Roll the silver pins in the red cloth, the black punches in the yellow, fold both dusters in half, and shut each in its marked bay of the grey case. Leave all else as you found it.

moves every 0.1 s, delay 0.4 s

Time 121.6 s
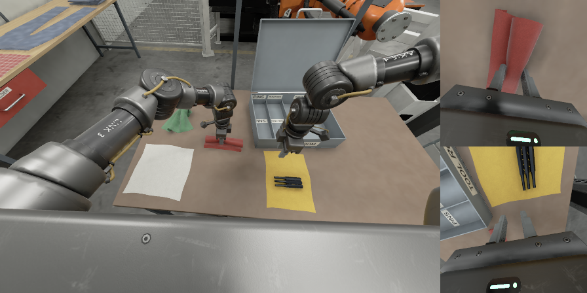C558 R560629321500600499492499400030e612530314 L503667361500600500509500600034e461566329 E502558

hold
hold
hold
hold
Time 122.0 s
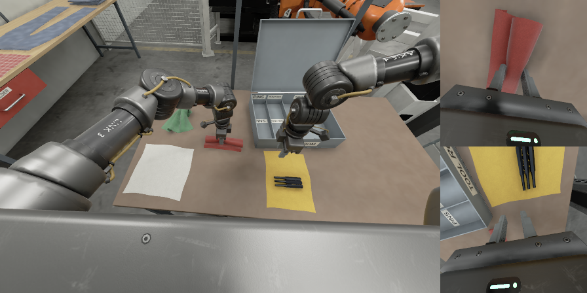C558 R560629321500600499492499400030e612530314 L503667361500600500508500600034e461567328 E502558

hold
hold
hold
hold
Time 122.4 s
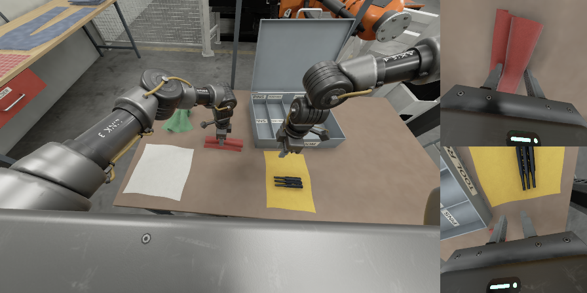C558 R560629321500600499492499400030e612530314 L503667361500600499508501600048e461567328 E502558

L500500501
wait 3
L500493499
L500486500
L499483501501501500500
L499485501501501500497
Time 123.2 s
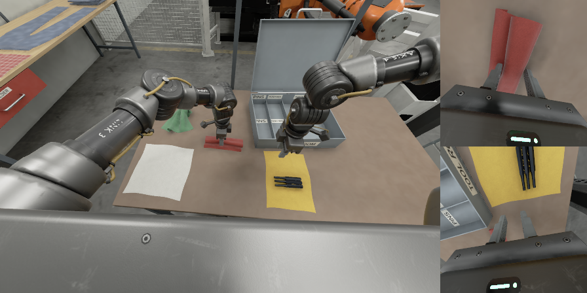C558 R560629321500600499492499400030e612530314 L503667361500600499508501600048e462567328 E502558

L500487505
L501491511
L502495514499500500497
L502496514
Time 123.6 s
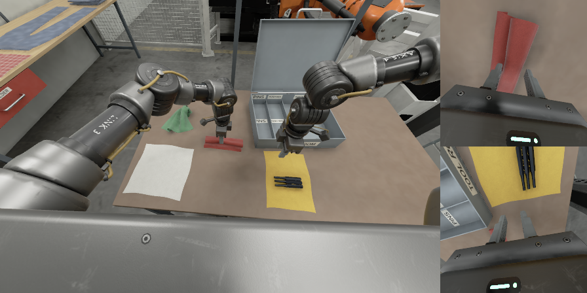C558 R560629321500600499492499400030e612530314 L503661362500600501509499600048e459562330 E502558

L501498509500500500497
hold
L499500500501500500497
hold
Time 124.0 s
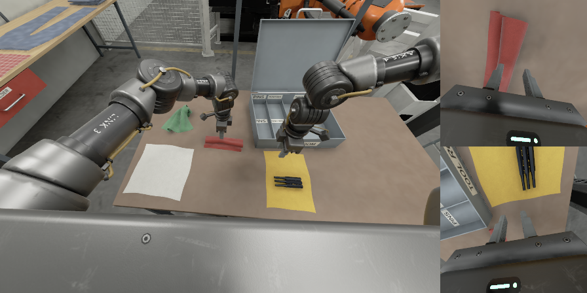C558 R560629321500600499492499400030e612530314 L504658367500600500509500600042e463561329 E502558

L500499500500500500497
hold
L501500500500500500497
L500500500
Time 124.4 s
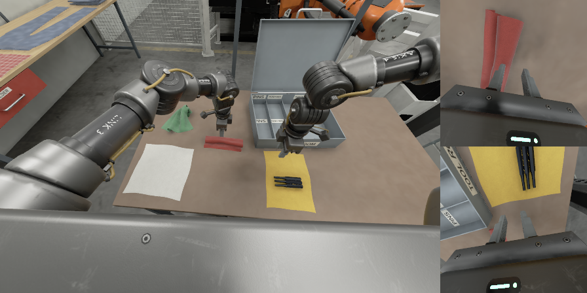C558 R560629321500600499492499400030e612530314 L503658368500600501509499600036e464561329 E502558

L499500500500500500497
hold
L500500500500500500497
hold
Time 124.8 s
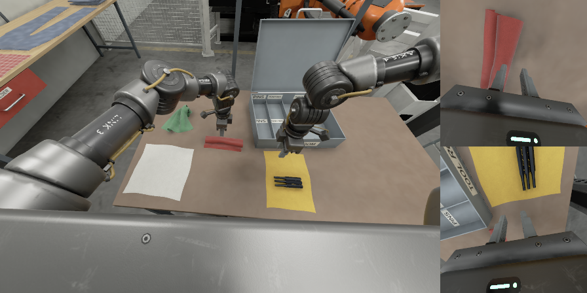C558 R560629321500600499492499400030e612530314 L504658368500600500509500600030e464562328 E502558

L500500499500500500497
hold
L500500500500500500497
hold
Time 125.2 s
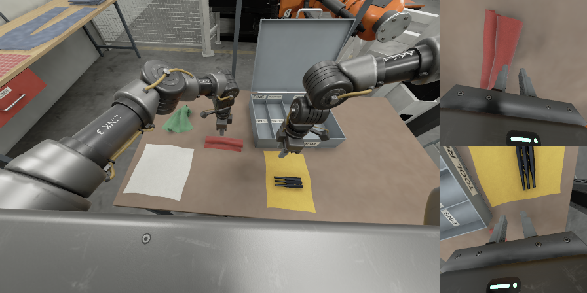C558 R560629321500600499492499400030e612530314 L504658368500600500509500600024e464562328 E502558

L500500500500500500496
L499502498
L499504497
L499504497
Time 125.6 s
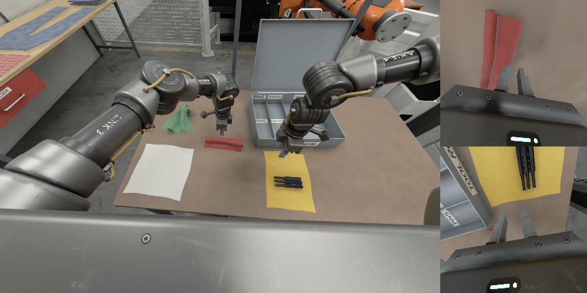C558 R560629321500600499492499400030e612530314 L504658368500600500509500600018e464562328 E502558

L499504497
L499504497
L500504497
L500503498
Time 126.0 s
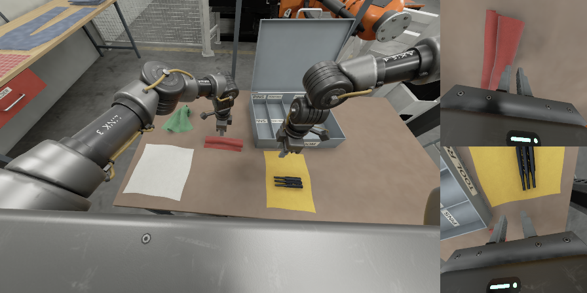C558 R560629321500600499492499400030e612530314 L503659367500600500509500600014e463562328 E502558

L500503499
L499503500
L500503500
L500503500
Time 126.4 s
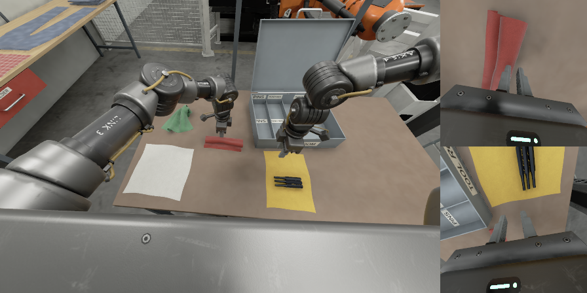C558 R560629321500600499492499400030e612530314 L503661366500600500509500600014e463563329 E502558

L500503500
L500504499
L500504499499500500500
L500503500
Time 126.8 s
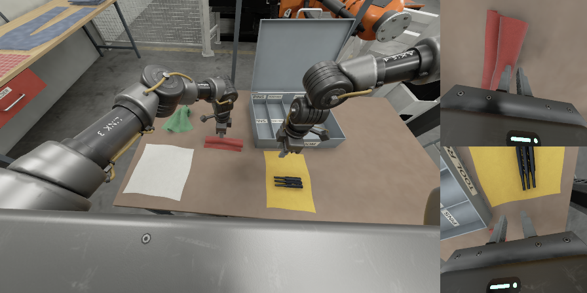C558 R560629321500600499492499400030e612530314 L503662366500600500509500600014e463564328 E502558

L500503500
L499503500
L499503500
L500500500
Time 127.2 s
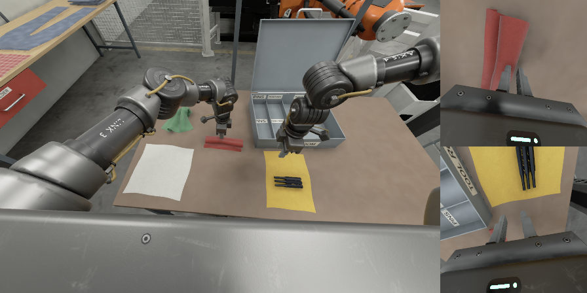C558 R560629321500600499492499400030e612530314 L503664366500600499508501600014e464566328 E502558

hold
hold
hold
hold
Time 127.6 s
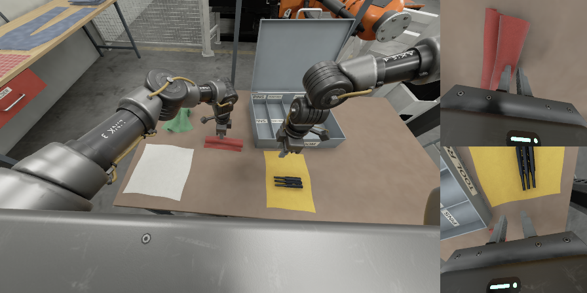C558 R560629321500600499492499400030e612530314 L503665366500600499509501600014e464566328 E502558

hold
L499500500
L499501498
L499501495501499500500
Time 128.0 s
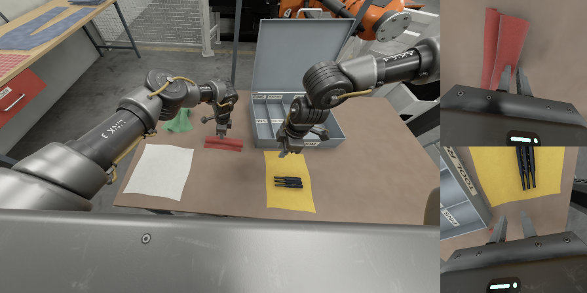C558 R560629321500600499492499400030e612530314 L503665366500600499509501600014e464566328 E502558

L499501493
L499501493
L499501493
L499501493
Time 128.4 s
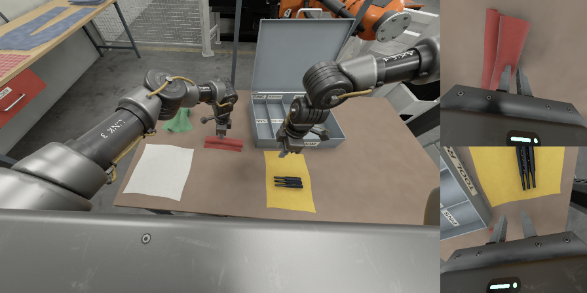C558 R560629321500600499492499400030e612530314 L503665365500600500508500600014e463566328 E502558

L500502492
L500502492
L499501492
L499502492
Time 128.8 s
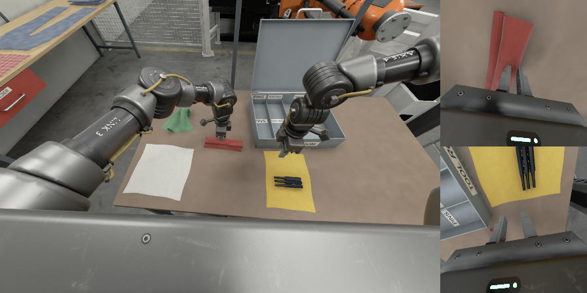C558 R560629321500600499492499400030e612530314 L503665362500600500508500600014e460565329 E502558

L499502493
L500502492
L500501492
L499501493
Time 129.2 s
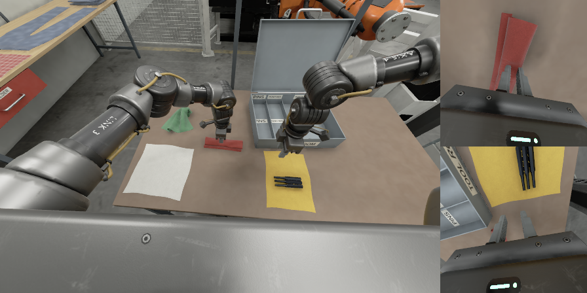C558 R560629321500600499492499400030e612530314 L502665359500600500508500600014e458565330 E502558

L499502493
L500501493
L500501494
hold
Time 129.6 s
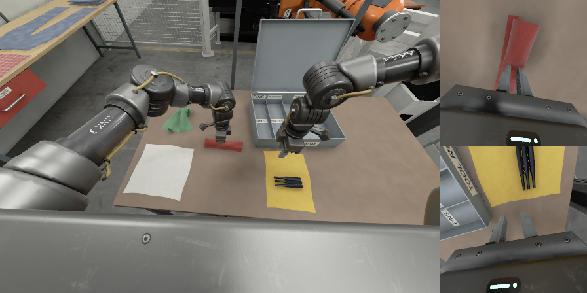C558 R560629321500600499492499400030e612530314 L502665356500600500508500600014e456565330 E502558

hold
hold
L500502499
L500502496499501500500
